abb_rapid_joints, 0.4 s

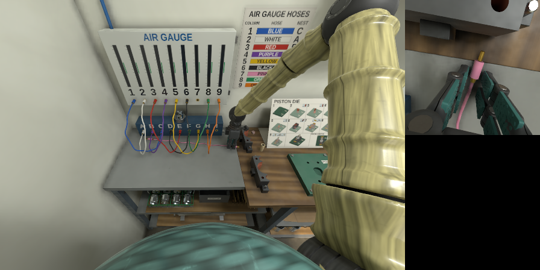R joints 128 24 10 108 -51 -29 142, 695 -311 884, 0 0 -100, -95 31 0, 24. Torso joints 712. Base. Camera 130 -17 1564, 70 -14 -70, -19 -98 0
MoveAbsJ [127.8,24.2,9.8,107.9,-51.4,-29.3,142.0], vmax, fine, tool0;
g_MoveTo 23.8;
Set_torso [712.4];
Set_base [0.0,0.0,0.0];

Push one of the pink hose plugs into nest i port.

MoveAbsJ [127.5,24.0,9.7,107.8,-51.3,-29.0,142.0], vmax, fine, tool0;
g_MoveTo 0.0;
